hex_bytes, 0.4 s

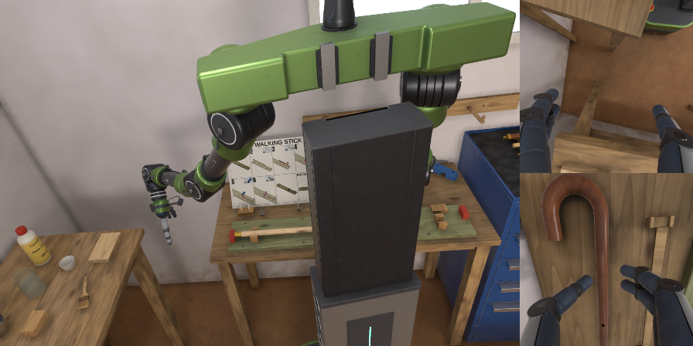R 445 1106 1335, -1 100 0, 4 0 -100, 38, tips 0 -28 146, 12 27 146, -12 27 146. L -520 1026 1084, 0 100 0, 13 0 -99, 126, tips 0 75 145, 12 -74 147, -12 -74 147. Base. Camera 1171, -9 60 80, 99 15 0

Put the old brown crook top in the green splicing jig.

84B7D08177EB80D869B11800800800800800800800800800800800800800800800000800800800800800800800800800800800800
